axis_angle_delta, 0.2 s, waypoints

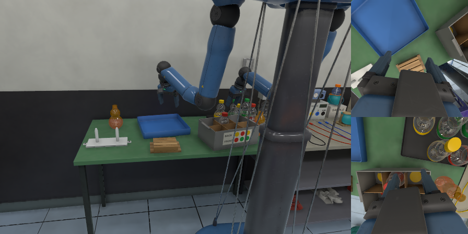R 511 -16 205, 31 15 -94, 42 -91 0, 60. L 425 398 235, 25 -17 -96, -56 -83 0, 94. Base. Camera -874 500 636, 93 -10 -35, -10 -99 3

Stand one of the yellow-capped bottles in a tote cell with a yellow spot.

right position: 9.5 -8.8 -0.2; rotation: -0.18 0.50 -0.84 0.8
left position: 0.0 0.0 0.0; rotation: -0.15 0.36 0.92 0.2
base: 0.0 0.0 0.0
